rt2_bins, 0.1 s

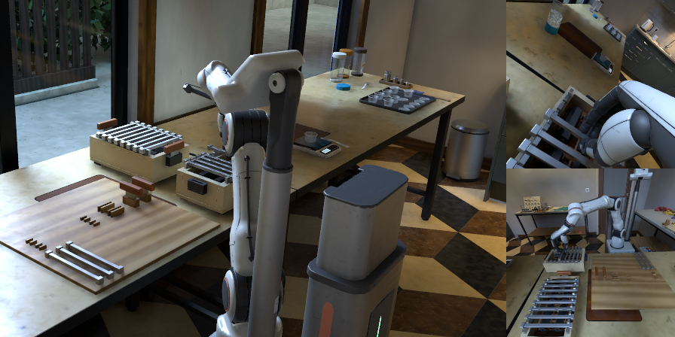R 500 -533 143, -1 0 -100, -2 -100 0, 5, tips 21 53 177, 33 79 178, 8 79 178, -14 61 79, -31 59 72. Base. Camera -575 1061 867, 49 -79 -38, -83 -55 8

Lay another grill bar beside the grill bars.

0 128 128 128 127 130 128 255 128 128 128 128 128 128 128 128 128 128 128 128 128 128 128 128 128 128
